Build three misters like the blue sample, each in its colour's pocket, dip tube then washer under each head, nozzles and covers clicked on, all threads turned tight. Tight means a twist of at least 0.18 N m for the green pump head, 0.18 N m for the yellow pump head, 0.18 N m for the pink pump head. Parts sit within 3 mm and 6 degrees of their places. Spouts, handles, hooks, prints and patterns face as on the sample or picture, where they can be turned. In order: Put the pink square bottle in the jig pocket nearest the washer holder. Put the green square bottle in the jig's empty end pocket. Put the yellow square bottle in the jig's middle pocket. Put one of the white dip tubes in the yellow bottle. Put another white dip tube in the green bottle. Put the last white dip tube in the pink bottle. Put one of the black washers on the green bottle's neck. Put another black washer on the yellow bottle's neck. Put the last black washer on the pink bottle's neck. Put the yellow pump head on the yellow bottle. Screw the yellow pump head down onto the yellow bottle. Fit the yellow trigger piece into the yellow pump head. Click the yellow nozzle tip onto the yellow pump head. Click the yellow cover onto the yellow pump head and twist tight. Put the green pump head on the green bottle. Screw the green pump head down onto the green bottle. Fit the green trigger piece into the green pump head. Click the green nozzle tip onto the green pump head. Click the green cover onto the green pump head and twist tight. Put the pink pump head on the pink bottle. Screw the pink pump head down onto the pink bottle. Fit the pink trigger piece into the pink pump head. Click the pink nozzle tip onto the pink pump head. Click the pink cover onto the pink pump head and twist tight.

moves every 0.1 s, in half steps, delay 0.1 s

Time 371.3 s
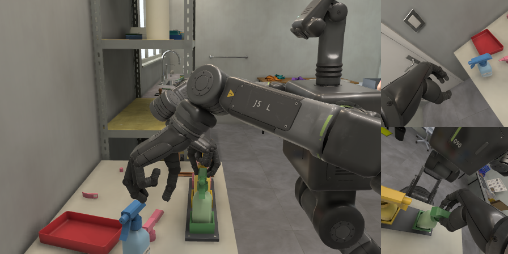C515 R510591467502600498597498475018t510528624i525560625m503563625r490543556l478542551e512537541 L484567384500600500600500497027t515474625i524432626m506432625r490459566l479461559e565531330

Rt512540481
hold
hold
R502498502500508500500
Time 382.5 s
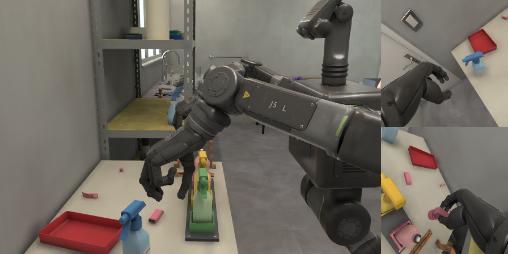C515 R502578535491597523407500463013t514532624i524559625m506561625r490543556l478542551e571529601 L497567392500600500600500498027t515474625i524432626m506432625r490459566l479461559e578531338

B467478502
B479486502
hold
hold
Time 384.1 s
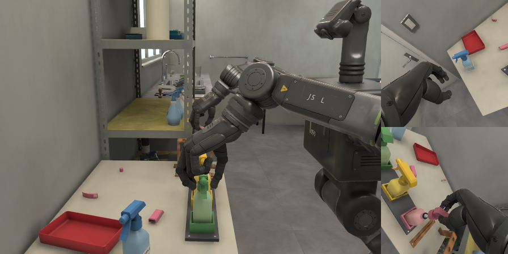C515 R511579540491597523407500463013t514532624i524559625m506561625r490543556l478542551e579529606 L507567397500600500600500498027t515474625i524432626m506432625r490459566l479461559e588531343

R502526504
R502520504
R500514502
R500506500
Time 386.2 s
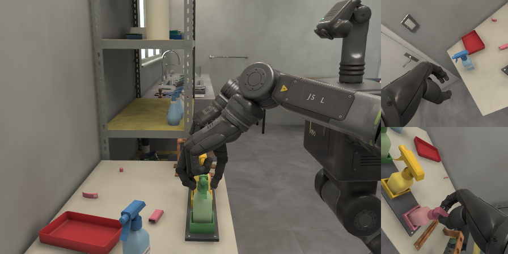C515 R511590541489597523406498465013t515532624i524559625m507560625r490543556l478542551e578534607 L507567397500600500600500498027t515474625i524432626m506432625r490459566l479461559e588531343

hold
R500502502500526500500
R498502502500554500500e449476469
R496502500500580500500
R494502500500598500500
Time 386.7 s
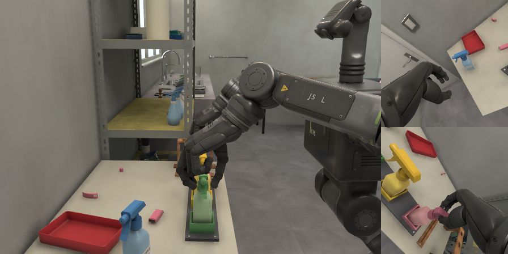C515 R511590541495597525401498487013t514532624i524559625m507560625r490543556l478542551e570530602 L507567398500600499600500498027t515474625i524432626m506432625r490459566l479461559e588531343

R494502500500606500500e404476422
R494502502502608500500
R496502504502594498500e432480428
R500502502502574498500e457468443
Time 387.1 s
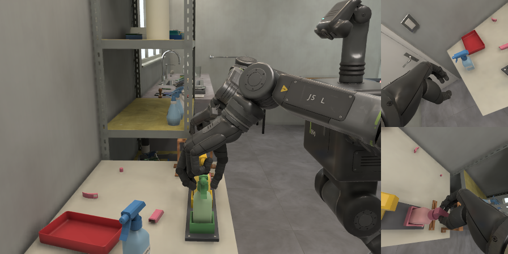C515 R511591541512597522416498554013t513532624i524559625m507560625r490543556l478542551e554527587 L507567397500600500600500498027t515474625i524432626m506432625r490459566l479461559e588532343

R500502504500542500500e479470463
R502502502500518500500t505517494i498492497m499492496
R502502502500504500500
hold
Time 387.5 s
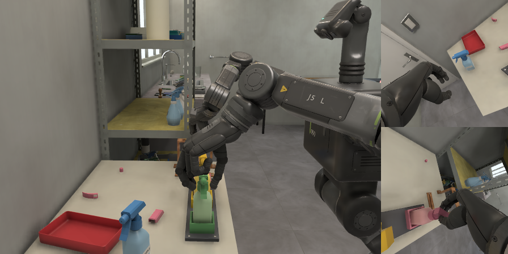C515 R511591541518597519433498574013t514532624i523559625m506560625r490543556l478542551e551523583 L507567397500600500600500498027t515474625i524432626m506432625r490459566l479461559e588532343

hold
R502498502t502509498i499496499m500496499
R502496502t500501500i501500500m500500501
R502488502t500499500i500501500m500501500e504486498
R500478500500498500500t500499500i500502500m500502500e508474498
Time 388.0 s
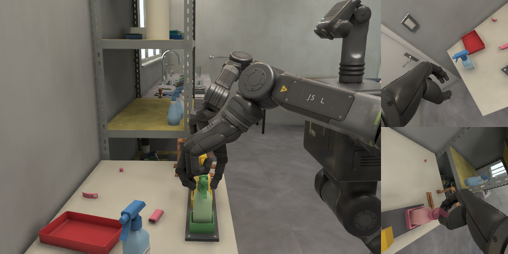C515 R511590541518597519433498574015t514530625i524560626m506561626r490543556l478542551e551522583 L507567397500600500600500498027t515474625i524432626m506432625r490459566l479461559e588532343

R502470500500482500500t500498500i499502500m500502499e518464502
R502472500500458500500t500498500i500503500m500503500e533474523
R504480500500420500500t501493500i500509500m500508500r500498503l500499503e553498555
R506490500500392500500t501491500i500512500m500510500r500497504
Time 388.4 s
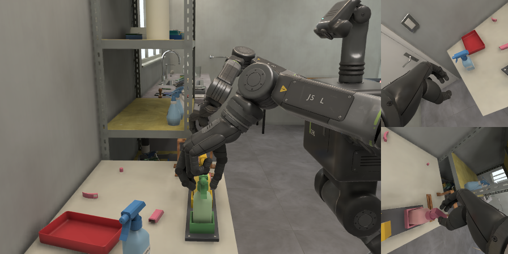C515 R511585541514597522420498560021t514528625i523563625m506565625r490543556l478541551e557518587 L507567397500600500600500498027t515474625i524432626m506432625r490459566l479461559e588532343

R508494502498376500500i500509500m500508500r500498506l501498506
R508498502498374500500l500499504
R508498502500384502500l500500502e608554579
R506498502500398502500r500500502l500500502e591548558
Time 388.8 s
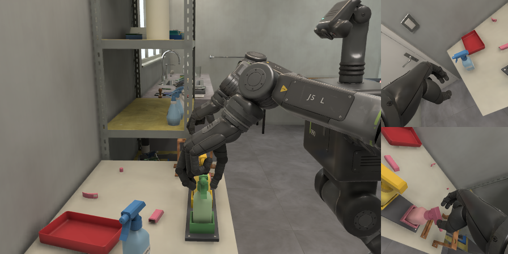C515 R511585541494597525402499482039t515520625i523574626m506574625r490540562l478539557e577527604 L507567398500600500600500498027t515474625i524432626m506432625r490459566l479461559e588532343

R504498502498406502500r500500502
R502498502498412500500r500500502
R500498504498418500500r500500502l501500501
R500498504498422500500l501500501
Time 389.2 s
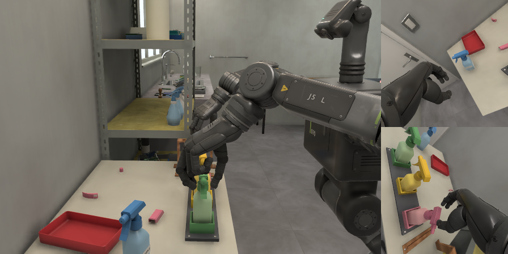C515 R512585541480596517432499427040t515519625i523574626m506574625r490540565l478539558e588534610 L507567397500600500600500498027t515474625i524432626m506432625r490459566l479461559e588531343

R500500504500422500500
R500500504500418500500e482526498
R500500504500414500500e466534495
R502500504500402500500e448536485 Le500500500
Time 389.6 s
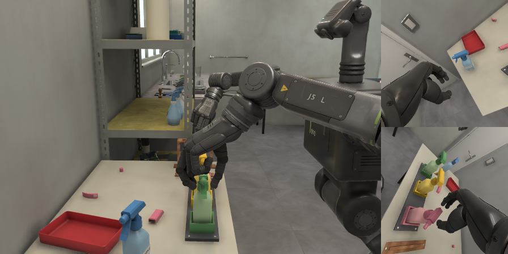C515 R512585541474597504480499402040t515519625i523574626m506574625r490540566l479539559e586539610 L507567397500600500600500498027t515474625i524432626m506432625r490459566l479461559e588531343

R500500504500386500500
R500500504500386500500
R498502502500400500500
R500502502500434500500
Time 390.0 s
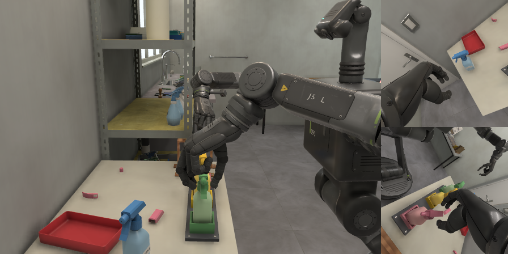C515 R512585541478596485551498414040t515519625i523574626m506574625r490540566l479539559e571542604 L507567398500600499600500498027t515474625i524432626m506432625r490459566l479461559e588531343

hold
R502498502502494500500
hold
hold
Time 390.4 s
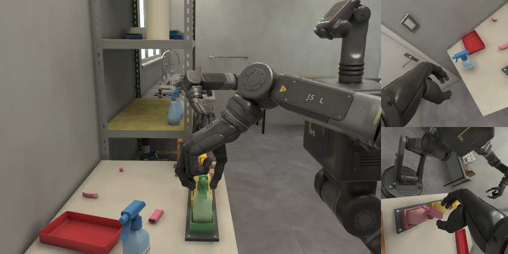C515 R512585541482597481567498426040t515519625i523574626m506574625r490540566l479539559e568542602 L507567397500600500600500498027t515474625i524432626m506432625r490459566l479461559e588531343

R502512500t500505500i500495500m500496500
R502524500t500511500i500490500m500490500
R502528500t500512500i500487500m500488500
R500522500t500511500i500489500m500488500
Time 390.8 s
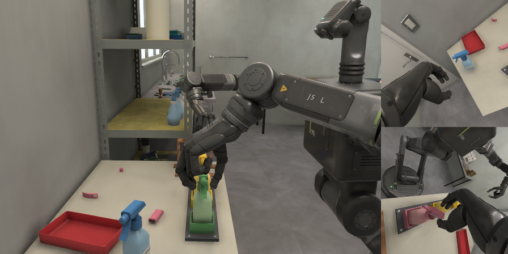C515 R512588541482597482567498426025t515527625i523567626m506567625r490540566l479539559e568544602 L507567397500600500600500498027t515474625i524432626m506432625r490459566l479461559e588531343

R500512500t501505499i500497499m500498499
R502506500500504500500t501510497i499497498m500497498r500500498l500500498
R502504500500528500500t502516494i499495497m500495496r500500497e522496513
R502502500500558500500i499493498m500493497r500500497l501500497
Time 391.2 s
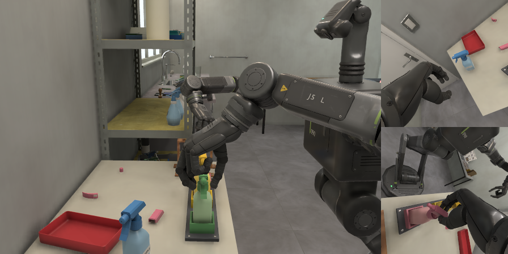C515 R512590541481597482565498424014t514533624i523561625m506563625r490540565l479539558e569544603 L507567397500600500600500498027t515474625i524432626m506432625r490459566l479461559e588531343

R504502498500590500500t503515495m499492497r500500497
R504500496500610500500i499493498r500500497l501500498
R502500496500608500500r500500497l500500498e575492532
R502500496498596500500r500500497l500500498
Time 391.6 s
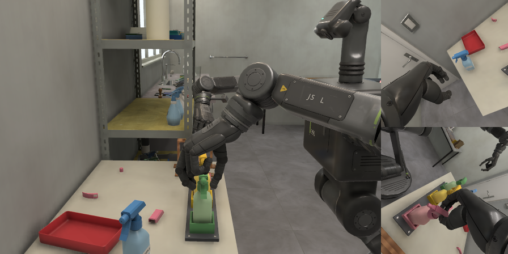C515 R512591541475597497509499400013t514533624i523560625m506562624r490540561l479539555e583543610 L507567398500600500600500498027t515474625i524432626m506432625r490459566l479461559e588531343

R500500494498588502500
R498500494498584502500r500501497l500501498
R498502496500582500500
R498502496500582500500
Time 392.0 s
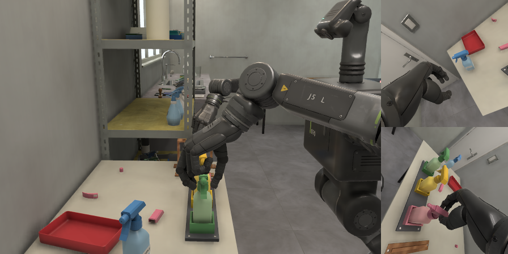C515 R512591541477597512452499412013t514533624i523560625m506562624r491541558l479540553e588542611 L507567397500600500600500498027t515474625i524432626m506432625r490459566l479461559e588531343

R498502496500588500500r499501499l500501499
R496502498500594502500
R494502498500602500500
R494502498500614500500t504515495r500502499l500501499e393484447
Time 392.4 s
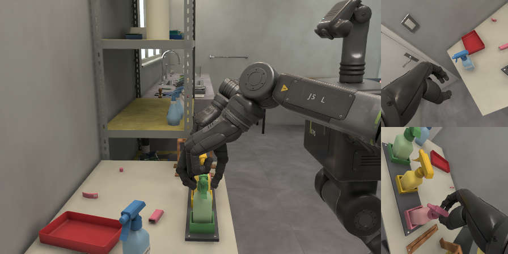C515 R512591541487596523411499455013t514533624i523560625m506562624r490542556l478541551e578541608 L507567397500600499600500498027t515474625i524432626m506432625r490459566l479461559e588531343

R494502498500624500500
R492502500502628500500e378478413
R494502500502622500500e398462411 Le502494500
R496502502502606500500e424444418 Le502496500
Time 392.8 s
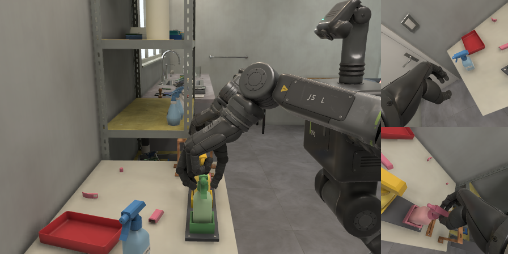C515 R511591541508597524407498536013t514533624i523560625m506562624r490543556l478542551e556536593 L507567397500600499600500498027t515474625i524432626m506432625r490459566l479461559e588531344

R500502504502578500500e454446439
R500500504502544498500
hold
hold
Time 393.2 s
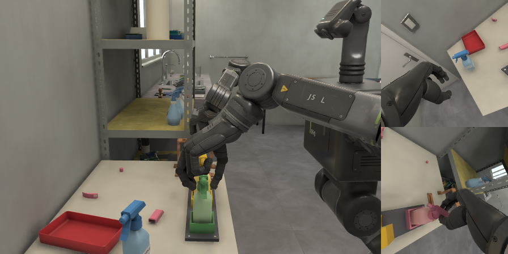C515 R511591541517597519432498574013t514533624i523560625m506562624r490543556l478542551e550529585 L507567397500600500600500498027t515474625i524432626m506432625r490459566l479461559e588531344

R502498502t503514496i499494498m500493498e500490496
R502496502t501506498i500497499m500497499e502486498
R502488500t500499500i500501500m500500499e504482500
R502478500500498500500m500501500
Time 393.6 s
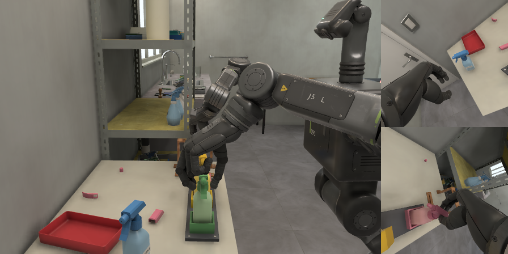C515 R511591541518596519433498574014t514532624i523560625m506562625r490543556l478542551e550527584 L507567397500600500600500498027t515474625i524432626m506432625r490459566l479461559e588531344

R502472500500480500500t500499500i500502500m500502500
R502472500500458500500t500498500i500502500m500502500
R504480500498422500500t500496500i500504500m500504500
R506488500498392500500t500490500i500510500m500510500r500498504l500498503e582508578
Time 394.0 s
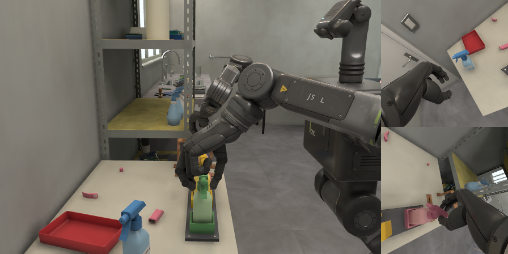C515 R511586541514596522420498560019t514530624i523563625m506565624r490543556l478542551e556525589 L507567397500600500600500498027t515474625i524432626m506432625r490459566l479461559e588531344

R508494502500374500500t501491500i500510500l500499503e606524593
R508496502500374500500r500498507l501498505e614538587
R508498502500384500500m500501501r500500504l501499503e610542573
R506500502498396500500r500500504l500500502e595538554
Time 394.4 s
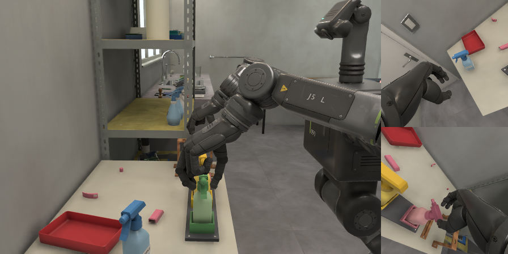C515 R511585541494596526402499481038t515520624i523573625m506574625r490541562l478540555e576531605 L507567397500600500600500498027t515474625i524432626m506432625r490459566l479461559e588531344

R504500502498404500500t500499500l500500502
R502498504498410502500r500500502
R500498504498414502500m500501500r500500502l500500502
R500498504498416500500r500499501
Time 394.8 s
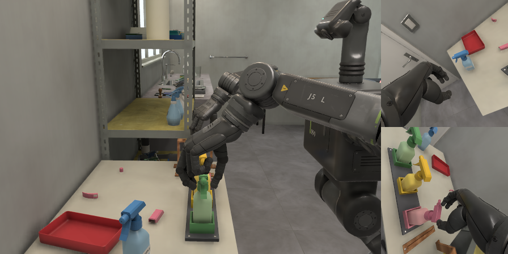C515 R512585541480596517433499426039t515520624i523574625m506574625r490541565l478540558e588537611 L507567397500600500600500498027t515474625i524432626m506432625r490459566l479461559e588531344

R500500504500416500500r500499501
R500500504500416500500
R502500504500412500500l501499501e464522491 Le500498500
R502500504500398500500
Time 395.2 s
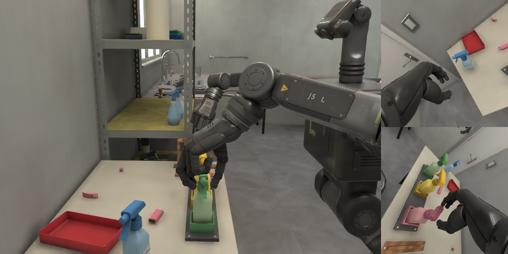C515 R512585541474597503484499401040t515520624i523574625m506575625r490540566l478540559e585540610 L507567397500600500600500498027t515474625i524432626m506432625r490459566l479461559e588531344

R500500504500388500500
R498500504500390500500
R498502502500406500500
R500502502500442500500
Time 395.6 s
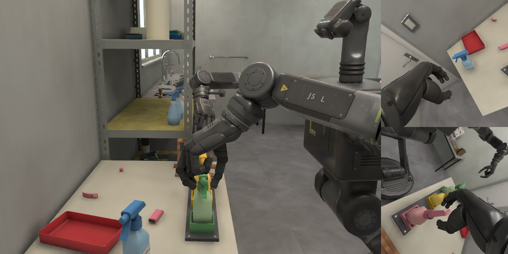C515 R512585541479596485553498415040t515520624i523574625m506575625r490540566l479539559e570542604 L507567398500600499600500498027t515474625i524432626m506432625r490459566l479461559e588531344

R502500500502476500500
hold
hold
hold
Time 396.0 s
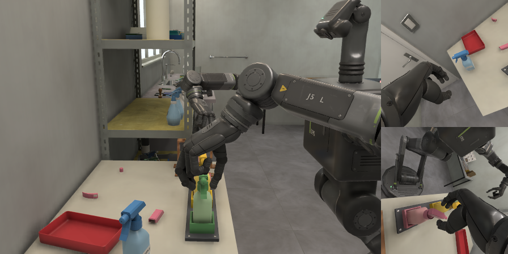C515 R512585541482597481567498426040t515520624i523574625m506575625r490540566l479539559e568542602 L507567397500600500600500498027t515474625i524432626m506432625r490459566l479461559e588531344

hold
R500514500t500502501i500499501m500497500
R500526500t500508501i500493501m500491500
R502530502t500511500i500489500m500488500
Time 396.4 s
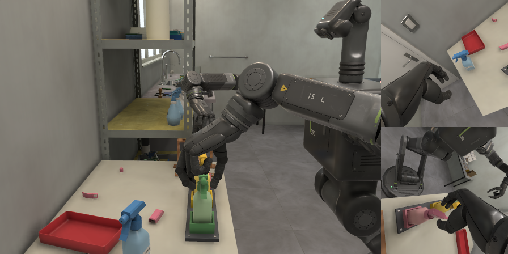C515 R512588541482597482567499426034t515522625i523572626m506571626r490540566l479539559e568543602 L507567397500600500600500498027t515474625i524432626m506432625r490459566l479461559e588531344

R502522502t500513500i500487500m500488500
R502512502t501504499i500497499m500499499
R500506500500504500500t501507498i500497499m500498498r500501498l500500499
R500502500500526500500t502513496i499496498m500495497r500500497l500500497
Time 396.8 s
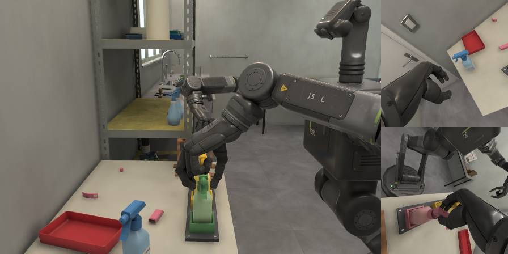C515 R512591541482597482567499426017t515531624i523562625m506564625r490540566l479539559e568544602 L507567397500600500600500498027t515474625i524432626m506432625r490459566l479461559e588531344

R502500498500554500500t502514495i499494498m500492497r500500497l501500497e547494527
R504500498500584500500t502514495i499493498m500491497r500500497
R504500496500602500500r500500497l501501498
R504498496498604500500r500500497l500500498
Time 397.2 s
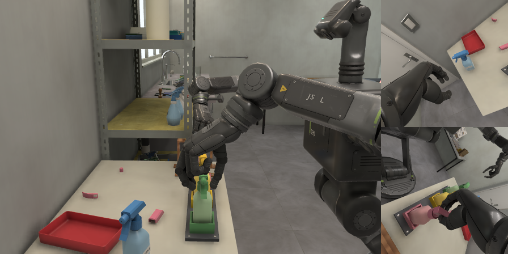C515 R512591541475597494523499403014t515533623i523560625m506562624r490540562l479539556e579544608 L507567397500600500600500498027t515474625i524432626m506432625r490459566l479461559e588531344

R502498496498596502500i499495498r500500497l500500498
R500500496498586502500r500500497l500500498
R500500494500582500500e522488509
R500500494500580500500t502514496r500501498l500501498
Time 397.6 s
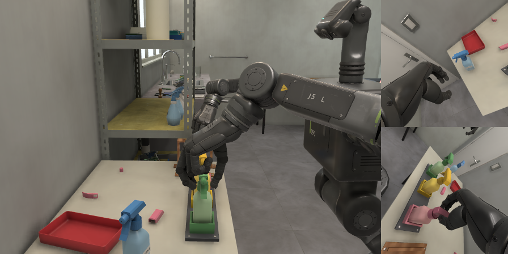C515 R512592541476597509462499408014t514533623i523560624m506562624r491540558l479540553e588543611 L507567398500600500600500498027t515474625i524432626m506432625r490459566l479461559e588531344

R498498496500582500500
R498500496500584500500
R496500496500586500500r499501499l500501499
R496500496500594500500
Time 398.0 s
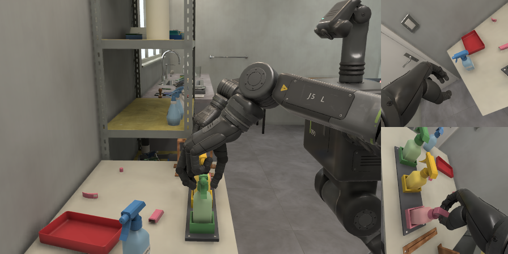C515 R512592541484597520418499442014t514532624i523560624m506562624r490541557l478541551e584541610 L507567398500600499600500498027t515474625i524432626m506432625r490459566l479461559e588531344

R494500496500608502500
R494500496502614502500r500502499
R492500498502616500500e382482423
R494500500502618498500e390480415 Le498504500
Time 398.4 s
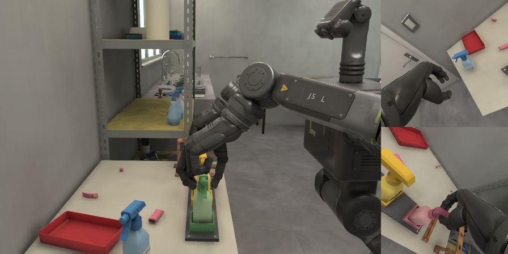C515 R511592541502597525401498513014t514532624i523560624m506562624r490543556l478541551e564539599 L507567397500600499600500498027t515474625i524432626m506432625r490459566l479461559e588531344

R496500502502618498500e406458410 Le498506500
R496500502502618500500e424434408
R496500504502618500500e444418411
R498500506502606500500e462422421
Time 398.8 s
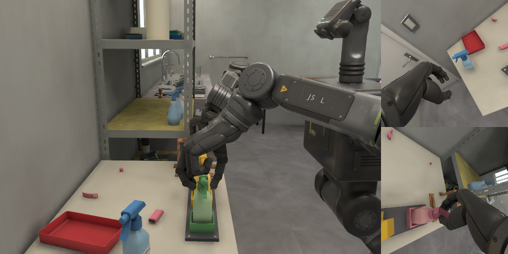C515 R511592541519597516440499580014t514532624i523560624m506562624r490543556l478541551e549528583 L507567397500600500600500498027t515474625i524432626m506432625r490459566l479461559e588531343

R500500506502588498500e476436435
R500498504502558498500e487458456
hold
R500498502500506500500
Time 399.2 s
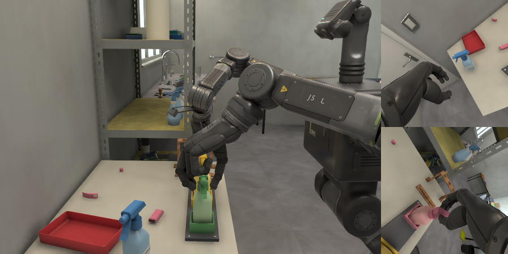C515 R511592541525597507479498598014t514533624i523560624m506562624r490543556l478541551e546519574 L507567397500600500600500498027t515474625i524432626m506432625r490459566l479461559e588532343

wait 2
Rt502509497i500496499m500495499
Rt500502500i500499500m500499500
R502496502t500499500i500501500m500501500
R502494502t500499500i500501500m500501500
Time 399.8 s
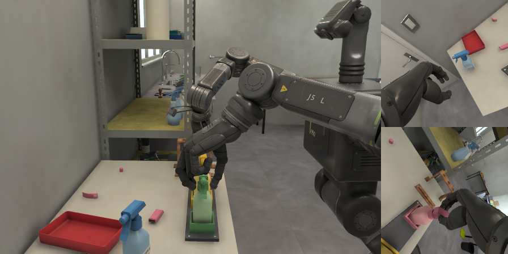C515 R511591541525597507479498598016t515531624i523561625m506563625r490543556l478541551e546519574 L507567397500600500600500498027t515474625i524432626m506432625r490459566l479461559e588532343

R502488502t500498500i500502500m500502500e504486496
R502480502t500498500i500503500m500502500e506478494
R502474502t500495500i500505500m500505500r500499502l500499501e508472492
R502474502t500495500i500505500r500497503l501497503e508474492
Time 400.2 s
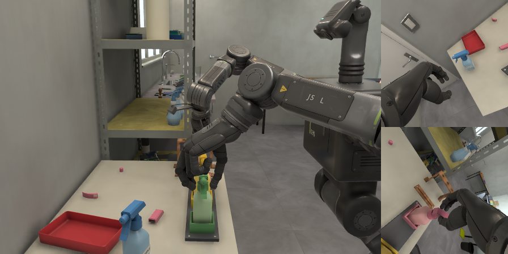C515 R511588541525597507479498598023t514528624i523565625m507567625r490543556l478541551e547515573 L507567397500600500600500498027t515474625i524432626m506432625r490459566l479461559e588531343

R500482502i500504500r500499505l501498505
Rr500499503
Rt501499500i500502500r500500502
Rr500500502l500500502
